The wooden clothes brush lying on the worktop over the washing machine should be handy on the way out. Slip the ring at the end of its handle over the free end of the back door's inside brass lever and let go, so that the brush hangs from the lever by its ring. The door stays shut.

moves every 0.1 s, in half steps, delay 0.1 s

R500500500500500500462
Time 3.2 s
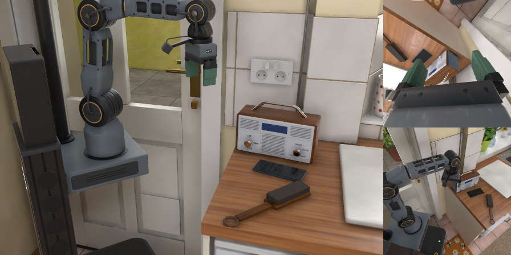C524 R505587533500600500453501588094e426542564

R504506487
R512514469500500503500
R520522449500500506500
R525530434500500506500
R529538418499502504500
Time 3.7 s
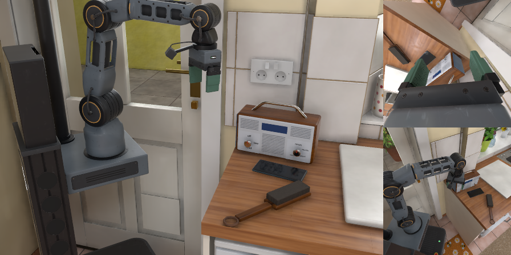C524 R509592522497600500452499588078e434543559

R532544407497502506500
R532548401
R530550400497498503500
R530550400497498503500
R530552400
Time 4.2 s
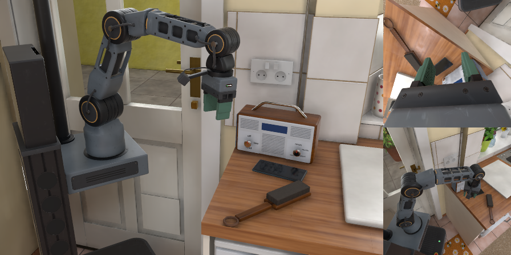C524 R517605496493600499453498588056e451552544

R528554400497498500500
R525554400496498499500
R525558400494498497500
R525562400494496497500
R522562405494496497500
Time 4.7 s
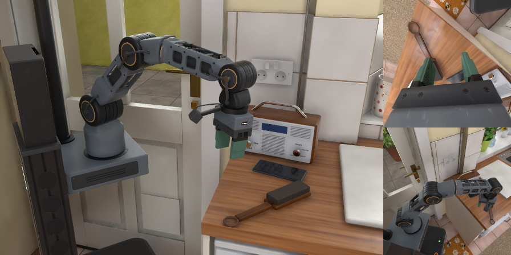C524 R524621468494600496451500587056e464569526

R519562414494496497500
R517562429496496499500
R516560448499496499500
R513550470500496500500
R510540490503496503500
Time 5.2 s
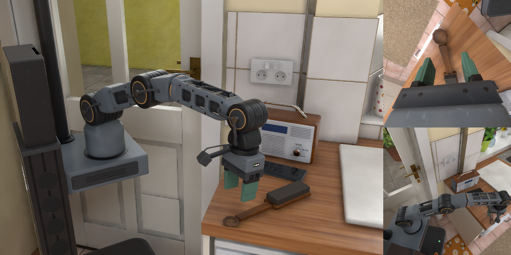C524 R528637451494600494448502585056e471591514

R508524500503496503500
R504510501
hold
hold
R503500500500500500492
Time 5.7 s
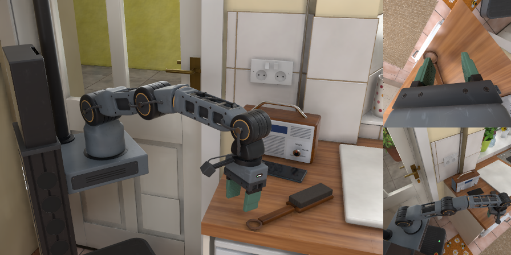C524 R529640451493600495446500584056e473595513

R511500497497500494500
R524500496494500489500
R537498495489500483500
R544498493486500480500
R535498493489500483500
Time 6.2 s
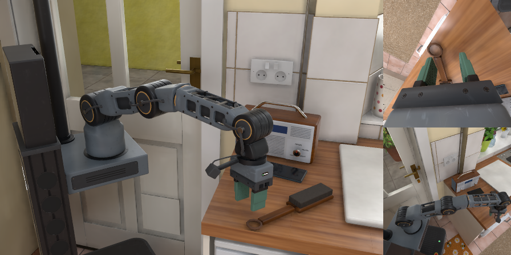C524 R537640450505599488447513584048e473594514

R525500495492500489500
R514498497
hold
hold
hold
R507510499497500497488
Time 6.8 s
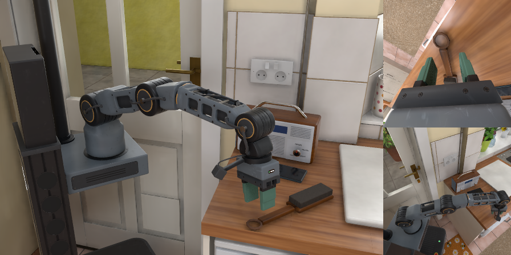C524 R540640449510598484447518583048e474593515

R514520497496500496500
R521528499497502497500
R524532499496502499500
R521534499496500499500
R516528499
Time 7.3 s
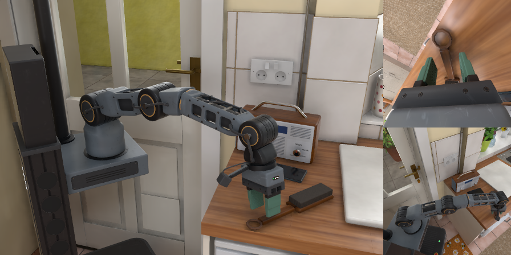C524 R545646449512597481449522583048e476599515

R510520499
R507512501
R504506501
hold
hold
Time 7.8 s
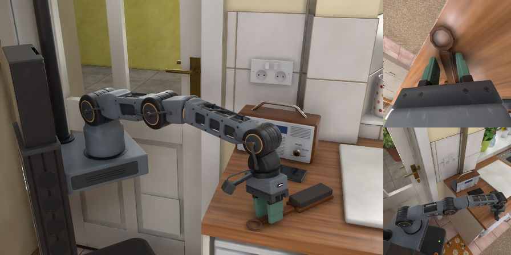C524 R546649448512597480448523583036e477604514

R503506500500500500464
hold
hold
hold
hold
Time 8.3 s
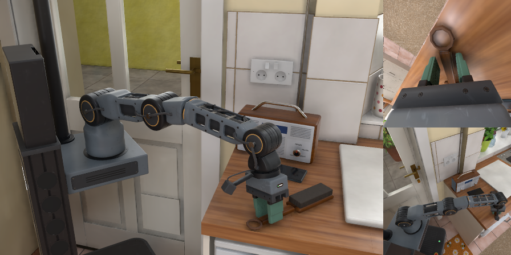C524 R547650448512597481448523583032e477604514

hold
R500504500
hold
R500502500
R499494501
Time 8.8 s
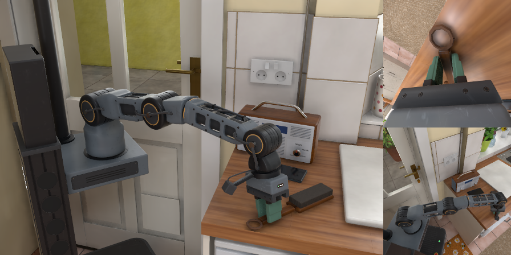C524 R547650449512597480448523582023e477604515

R496480504
R491460508
R490448510
R490454510
R493468507
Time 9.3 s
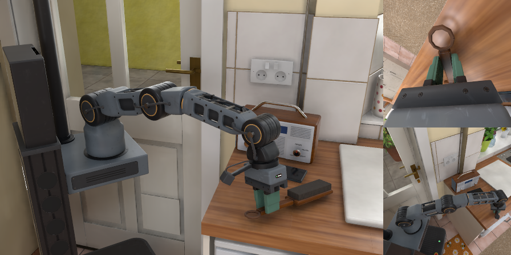C524 R545641450512597480448523582022e475594517

R497482503
hold
R500500500501500499500
hold
hold
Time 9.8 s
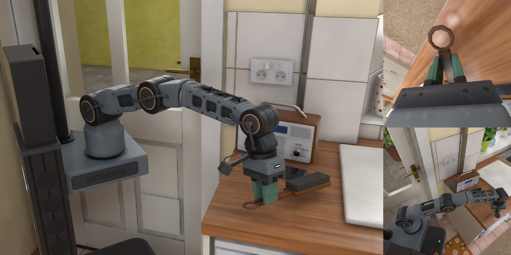C524 R544638451512597481448523583022e475592517

R483484511499492507500
R464468524497484514500
R449456536497480520500
R439454543496476524500
R425450555494470528500
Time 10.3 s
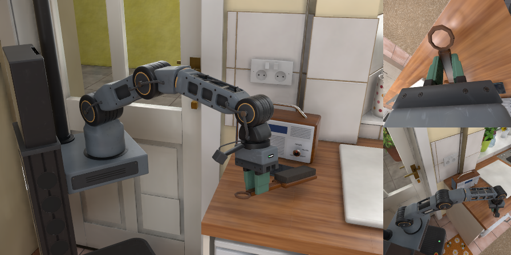C524 R536631457503598479436518575022e469575524

R412448567493466532500
R408452577490466532500
R409458581490464532500
R415464587488464531500
R423470593487464530500
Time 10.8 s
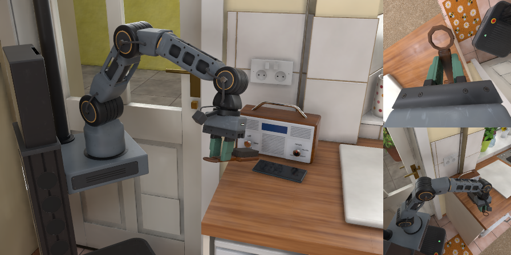C524 R510618479482592465411500545022e452552544

R433476600486466525500
R440482604486468523500
R448488610486468520500
R458494614487468515500
R464500617487470513500
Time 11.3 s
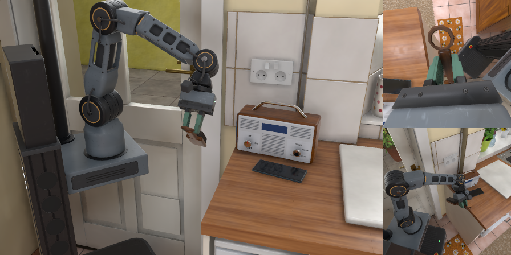C524 R495614509479581445402485515022e431543562

R469502617487470510500
R474506619487468507500
R475508617486468503500
R475508617486466500500
R474508619486462497500
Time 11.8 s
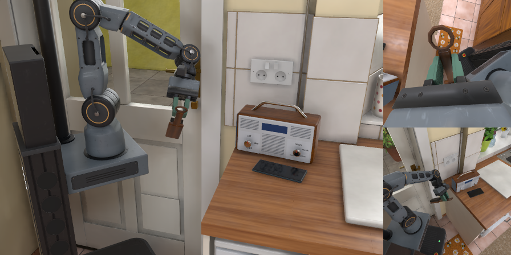C524 R488615538493572431402481490022e414542565

R471510619483460494500
R469510617483458491500
R468508616485456490500
R464508614483454489500
R460508616482452484500
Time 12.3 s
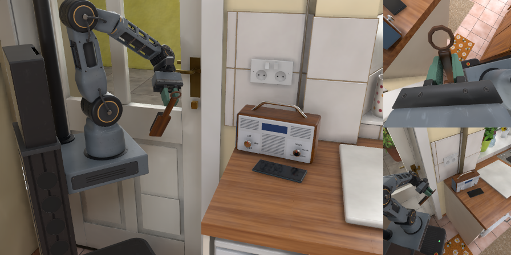C524 R479617570528558424412484455022e414542559

R457508616483452483500
R454506616483448480500
R454506616485446476500
R460502619486444474500
R465498621487444473500
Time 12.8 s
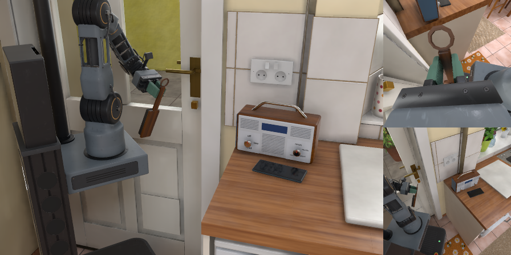C524 R467619602572536441441488421022e422542574

R475496614490448473500
R485494607493454473500
R491494593495462477500
R495494578496470482500
R498494558497478486500
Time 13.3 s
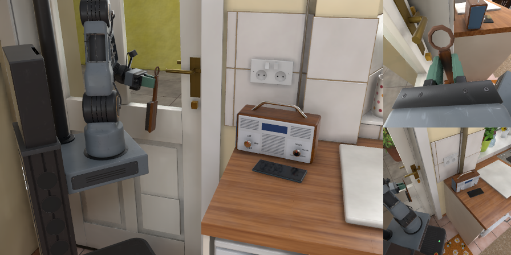C524 R462618630596513475476490404022e419546591

R498496541499484490500
R497498523
hold
hold
hold
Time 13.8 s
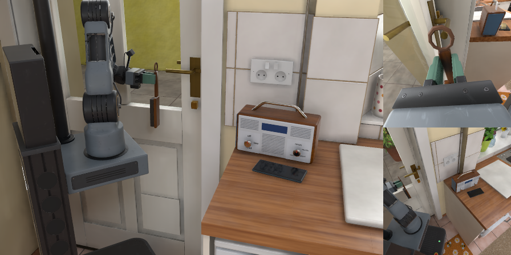C524 R461617638598507484484491402022e418547594

R510502499500498500500
R520506494499498501500
R528512495
R531516495
R534512492
R535504490500498500500
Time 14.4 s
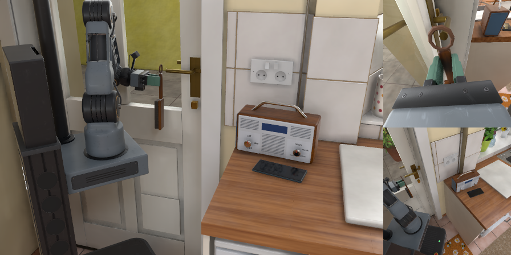C524 R468620636598507484485490402022e421547595

R535500490503498500500
R537500492504498499500
R537502492506498497500
R537504492507498499500
R533504493507498499500
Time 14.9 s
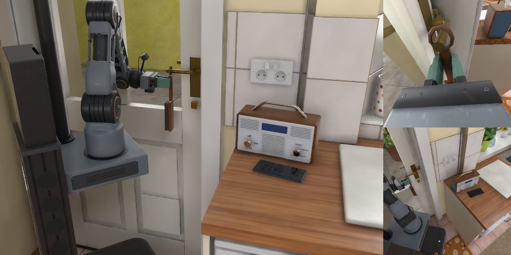C524 R478621634599507486487494401022e424547594

R527504493
R517504494503500500500
R511502497
R507500499
hold
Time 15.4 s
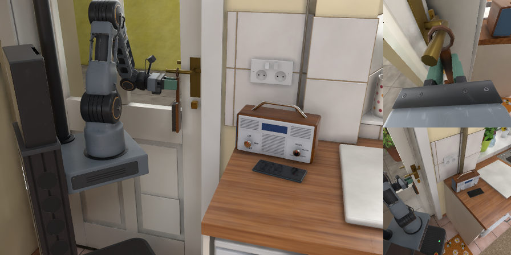C524 R484622633599507487487497401022e426547594

hold
hold
R499500499500500500531
hold
hold
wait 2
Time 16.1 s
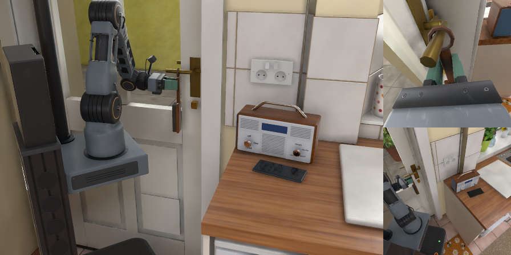C524 R484622632599507487487497401037e426547594

hold
hold
hold
R493500501
R482500504
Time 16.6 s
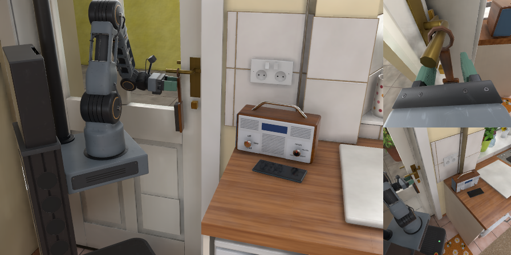C524 R484622632599507487487497401053e426547594

R462500507
R445500510
R435500511
R433500512
R441500511
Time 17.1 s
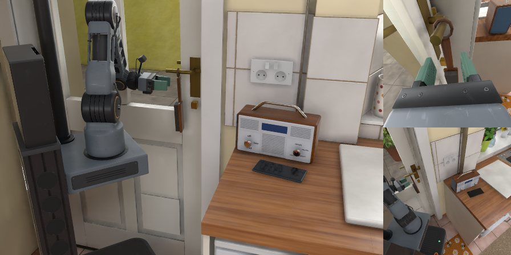C524 R470622635599507487487497401053e420548595

R455500508500500500500
R473500504
R490500501
hold
hold
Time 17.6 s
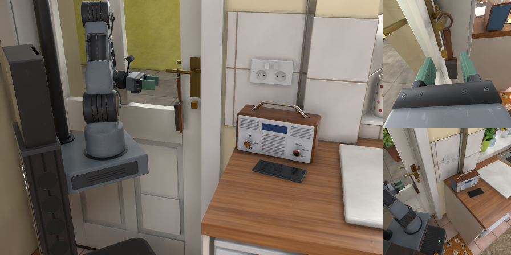C524 R462622637599507487487497401053e418548596

hold
R500500500
hold
hold
hold
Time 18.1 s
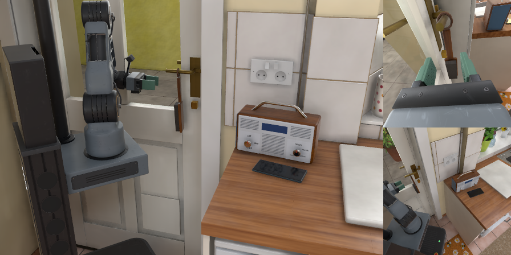C524 R462622637599507487487497401053e418548596

hold
hold
hold
hold
hold
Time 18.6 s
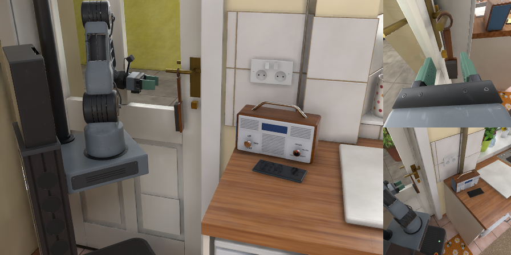C524 R462622637599507487487497401053e418548596

done
